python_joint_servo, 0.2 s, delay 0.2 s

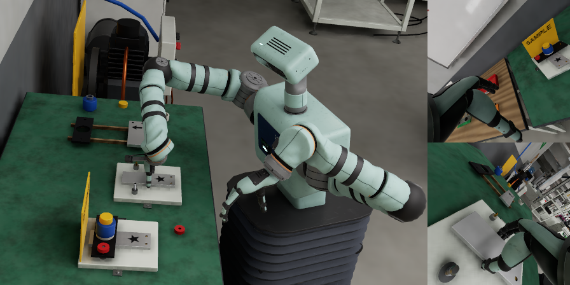R joints 109 41 -97 100 -124 133 -41, 452 -135 28, -1 0 -100, -35 -94 0, 53, tips 13 7 105, 18 73 105, 3 73 105. L joints 106 116 -62 114 131 -95 57, 437 399 291, 0 0 -100, -100 0 0, 81, tips 13 10 103, 18 -89 104, 3 -90 105. Torso joints 174. Base. Camera 1063 1372 1121, -41 -76 -50, -91 40 13
right.servo_j([1.909, 0.719, -1.691, 1.743, -2.163, 2.323, -0.710])
right.gripper.move(0.053)
right.move_thumb(0.013, 0.007, 0.105)
right.move_index(0.018, 0.073, 0.105)
right.move_middle(0.003, 0.073, 0.105)
left.servo_j([1.848, 2.016, -1.080, 1.985, 2.285, -1.651, 0.988])
left.gripper.move(0.081)
left.move_thumb(0.013, 0.010, 0.103)
left.move_index(0.018, -0.089, 0.104)
left.move_middle(0.003, -0.090, 0.105)
torso.move(0.174)
base.move(0.000, 0.000, 0.000)

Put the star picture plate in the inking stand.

right.servo_j([1.905, 0.718, -1.690, 1.742, -2.164, 2.319, -0.706])
right.gripper.move(0.060)
right.move_thumb(0.013, 0.003, 0.105)
right.move_index(0.018, 0.076, 0.105)
right.move_middle(0.003, 0.077, 0.105)
left.servo_j([1.848, 2.014, -1.079, 1.984, 2.284, -1.651, 0.989])
